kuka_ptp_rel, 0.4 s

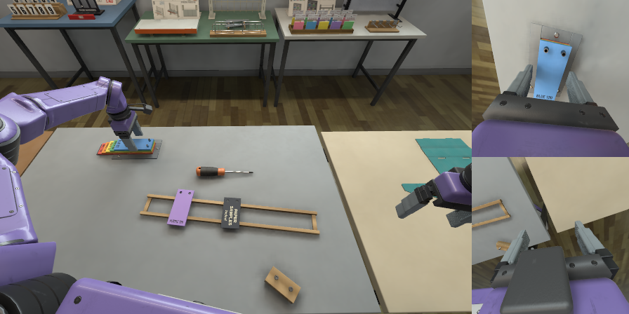R joints 149 89 44 126 -38 -125 81, 380 -360 1019, 0 0 -100, 0 -100 0, 94. L joints 111 51 38 63 98 78 -100, 576 485 874, 0 0 -100, -98 -22 0, 68. Torso joints 740. Base. Camera 124 14 1450, 61 12 -79, 19 -98 0

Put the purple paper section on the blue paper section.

R: PTP_REL {A1 0.06, A2 0.00, A3 0.06, A4 -0.04, A5 0.17, A6 -0.15, A7 0.06}
L: PTP_REL {A1 14.85, A2 6.37, A3 -6.92, A4 24.93, A5 -7.64, A6 -2.02, A7 37.75}
